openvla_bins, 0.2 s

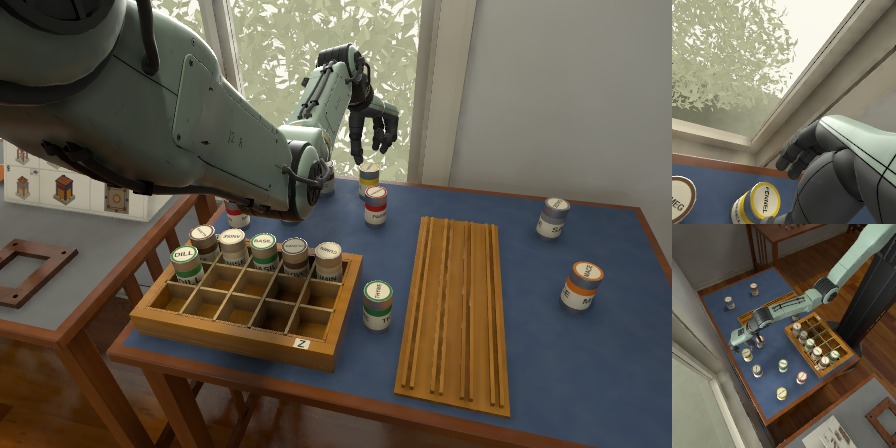R 79 -171 1014, 2 79 61, 66 -47 58, 58, tips 20 18 149, 31 94 150, 8 95 150, -14 49 80. Base. Camera 622, -3 -79 -61

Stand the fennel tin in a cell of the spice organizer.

130 133 134 128 129 129 127 128 128 128 128 128 128 128 128 128 128 128 128 128 128 128
